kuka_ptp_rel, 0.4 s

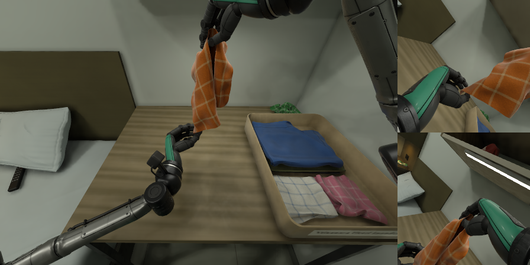R joints 81 33 -37 112 59 -74 29, 538 -23 1205, 36 36 -86, 72 49 50, 0, tips 15 54 118, 20 60 126, 3 57 125, -13 51 122, -27 53 110. L joints 34 38 -61 121 133 55 -6, 526 10 973, 66 -75 6, -75 -66 0, 16, tips 15 -34 124, 21 -63 125, 4 -66 125, -13 -65 122, -27 -67 109. Torso joints 225. Base. Head 0 32. Camera 154 0 1284, 76 0 -65, 0 -100 0

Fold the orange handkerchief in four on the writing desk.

L: GRIP(12.5)
L: SET_thumb({thumb_x 0.1, thumb_y -2.3, thumb_z -0.3})
L: SET_index({index_x 0.0, index_y 2.6, index_z -0.6})
L: SET_middle({middle_x 0.0, middle_y 1.9, middle_z -0.6})
L: SET_ring({ring_x 0.0, ring_y 3.9, ring_z 0.0})
L: SET_little({little_x 0.0, little_y 3.8, little_z 0.0})
